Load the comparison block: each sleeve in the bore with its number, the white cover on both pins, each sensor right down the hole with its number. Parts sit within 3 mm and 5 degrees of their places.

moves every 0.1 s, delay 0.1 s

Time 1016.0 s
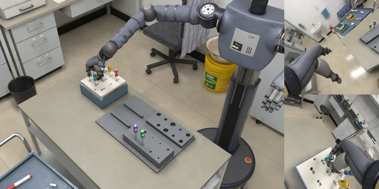C543 R432776583499600503403498526014t515527624i516568626m507544569r490542560l479539554e509707634 L623698456500600500575500566096t515512623i521394624m504394625r487393622l472396602e715682466

R501479498m499500502r500500503l500500503
R507471489500499500500m500500502r500500502l500500502
R514470479500497500500r500500502
R519479470500491500500m500500502
R523492465500486499500r500499501l501500501
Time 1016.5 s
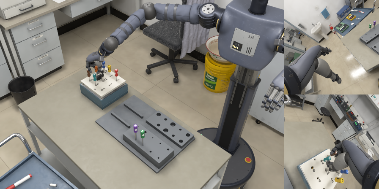C543 R436763577498600503403498522015t515526624i516568626m506544573r490541565l478539559e509704635 L623698456500600500575500566096t515512623i521394624m504394625r487393622l472396602e715682466

R526499459500483499500r500499501e497499493
R528502455500484499500
R530502453499484499500
R531502453499485499500
R531502453500485499500
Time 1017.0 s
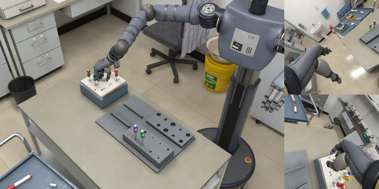C543 R451763554499600502400499493015t515526624i516568626m506544574r490540566l479539560e507706629 L623698456500600500575500566096t515512623i521394624m504394625r487393622l472396602e715682466

R530502453500484499500
R530502453499484500500e495503477
R530501453499485500500
R530501453499485499500
R530502453499485499500
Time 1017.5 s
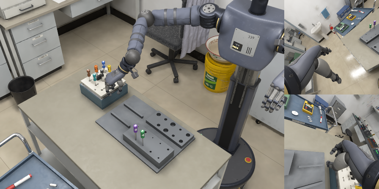C543 R468764528499600502406500465015t515526624i516568626m506544574r490540566l479539560e505709615 L623698456500600500575500566096t515512623i521394624m504394625r487393622l472396602e715682466

R530502453499485499500
R530501453499484500500
R528501455499484500500
R526503459500484499500e502503470
R523506463500486499500e503502473
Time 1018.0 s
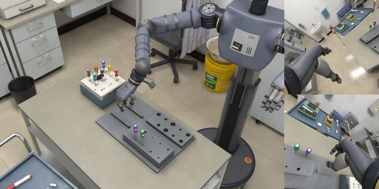C543 R484765503500600501421500439015t515526624i516568626m506544574r490540566l479539560e506712598 L623698456500600500575500566096t515512623i521394624m504394625r487393622l472396602e715682466

R520509469499490500500e504505476
R514515479499495500500e504507483
R508518488e504509489
R504514495
R501507499
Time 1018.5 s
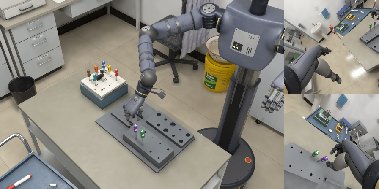C543 R492772491500600501429501429015t515526624i516568626m506544574r490540566l479539560e508716589 L623698456500600500575500566096t515512623i521394624m504394625r487393622l472396602e715682466

hold
hold
hold
R501506500
R501511500
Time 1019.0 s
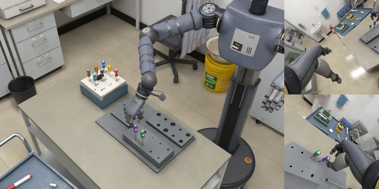C543 R492774491500600500429500430015t515526624i516568626m506544574r490540566l479539560e508716589 L623698456500600500575500566096t515512623i521394624m504394625r487393622l472396602e715682466

R500514500
R500512500t500503500i500494499
R500509501t500504500
R500505500t500504500i500494500
Rt500504500i500496500
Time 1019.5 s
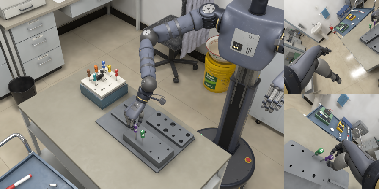C543 R492779491500600500429500430009t515529624i516563625m506544574r490540566l479539560e509719589 L623698456500600500575500566096t515512623i521394624m504394625r487393622l472396602e715682466

Rt500503500i500496500
Rt500503500i500495500
Rt500502499i500496499
Rt500505499i501494498m500500497r500500497l500500498
Rt500506498
